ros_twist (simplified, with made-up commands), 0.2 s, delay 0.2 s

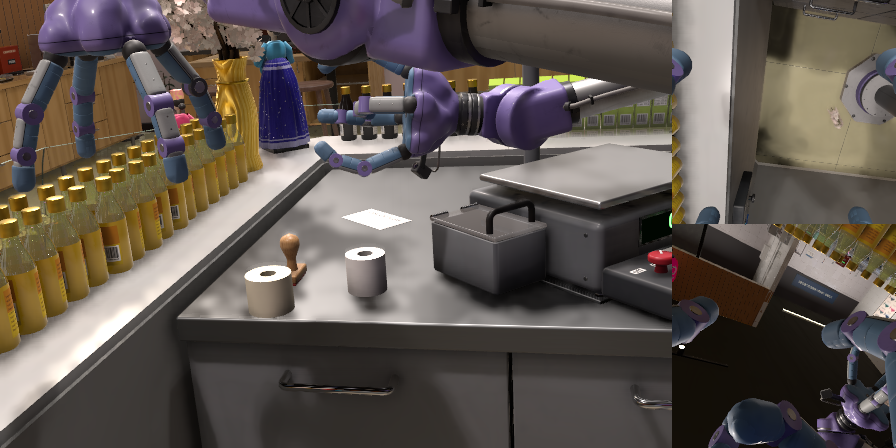R 661 -386 282, 90 42 13, -44 85 29, 40, tips 0 -85 179, 57 0 179, 0 -26 113, -57 0 179. L 736 -36 293, 0 0 -100, -44 -90 0, 195, tips 0 110 179, 110 0 179, 0 -110 179, -110 0 179. Camera 163 636 451, 42 -86 -29, -91 -42 -8

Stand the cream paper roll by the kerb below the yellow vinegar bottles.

right_twist: {linear: {x: 0.070, y: -0.010, z: 0.006}, angular: {x: -0.32, y: 0.27, z: 0.04}}
right_gripper: {position: 0.040}
right_thumb: {thumb_x: 0.000, thumb_y: 0.000, thumb_z: 0.000}
right_index: {index_x: 0.000, index_y: 0.000, index_z: 0.000}
right_middle: {middle_x: 0.000, middle_y: 0.000, middle_z: 0.000}
right_ring: {ring_x: 0.000, ring_y: 0.000, ring_z: 0.000}
left_twist: {linear: {x: 0.000, y: 0.000, z: 0.000}, angular: {x: 0.00, y: 0.00, z: 0.00}}
left_gripper: {position: 0.195}
left_thumb: {thumb_x: 0.000, thumb_y: 0.000, thumb_z: 0.000}
left_index: {index_x: 0.000, index_y: 0.000, index_z: 0.000}
left_middle: {middle_x: 0.000, middle_y: 0.000, middle_z: 0.000}
left_ring: {ring_x: 0.000, ring_y: 0.000, ring_z: 0.000}
